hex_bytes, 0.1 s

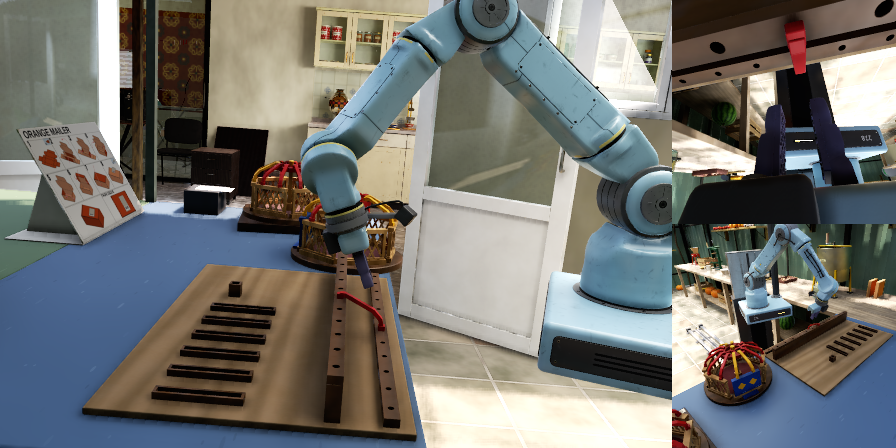R 69 280 897, 38 93 0, 2 0 100, 20. Base. Camera 393, 2 21 98, 100 -7 0

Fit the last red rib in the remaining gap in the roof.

80C80280F7F5805812B9A800800800
